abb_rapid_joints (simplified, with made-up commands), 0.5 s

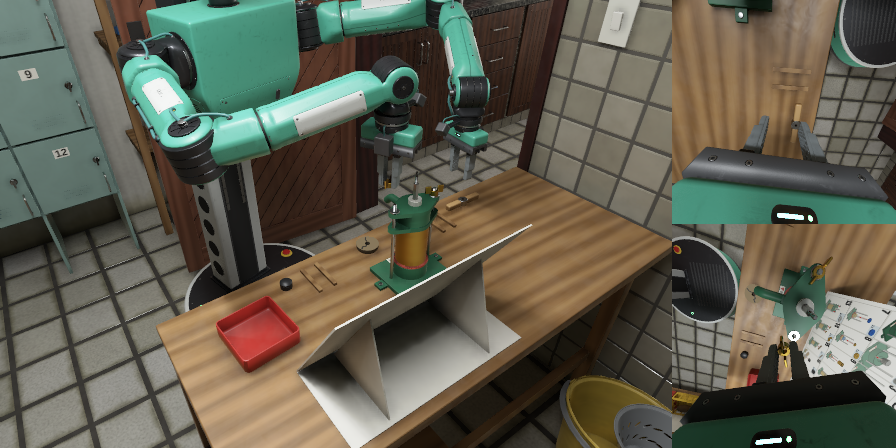R joints 85 20 -75 83 -96 103 -42, 642 -54 270, -1 0 -100, 97 25 -1, 17. L joints 101 43 -116 93 -84 71 -60, 631 263 152, 1 0 -100, -95 31 -1, 44. Torso joints 629. Base. Camera 1154 -719 768, -57 57 -59, 72 69 -3
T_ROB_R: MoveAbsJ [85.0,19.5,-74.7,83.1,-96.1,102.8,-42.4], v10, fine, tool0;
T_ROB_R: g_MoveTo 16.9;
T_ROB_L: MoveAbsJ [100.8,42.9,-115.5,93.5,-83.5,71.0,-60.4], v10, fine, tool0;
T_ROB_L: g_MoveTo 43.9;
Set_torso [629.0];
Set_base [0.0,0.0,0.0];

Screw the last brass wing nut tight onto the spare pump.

T_ROB_R: MoveAbsJ [85.0,18.6,-75.1,80.3,-97.2,102.1,-39.6], v30, fine, tool0;
T_ROB_R: g_MoveTo 9.4;
T_ROB_L: MoveAbsJ [94.8,49.4,-119.2,92.4,-88.2,64.1,-60.7], v300, fine, tool0;
Set_torso [631.4];
Set_base [0.1,0.0,0.0];
